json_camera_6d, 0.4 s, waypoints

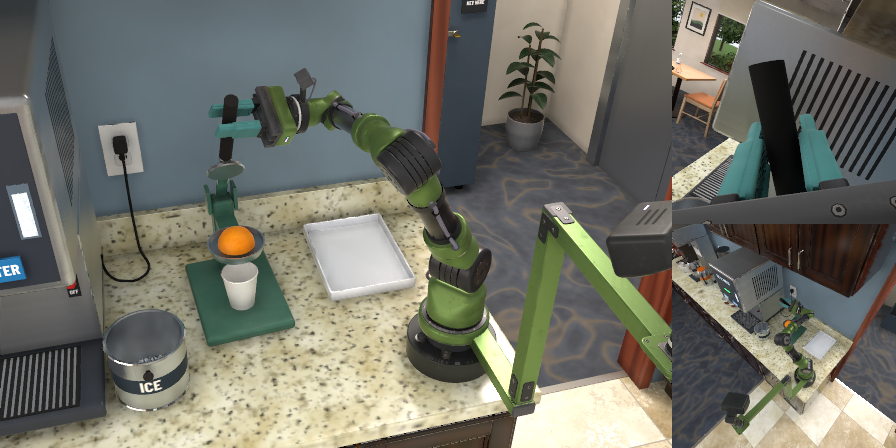R -193 -173 1267, -86 15 -48, -33 -89 32, 29. Camera 1040, 0 -82 -57
{"arm": {"position": [-0.193, -0.173, 1.267], "rotation": [0.384, -0.432, -0.816, -0.329, -0.890, 0.316], "gripper": 0.029}}

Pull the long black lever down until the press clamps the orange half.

{"arm": {"position": [-0.173, -0.082, 1.250], "rotation": [0.537, -0.184, -0.823, -0.307, -0.952, 0.013], "gripper": 0.026}}
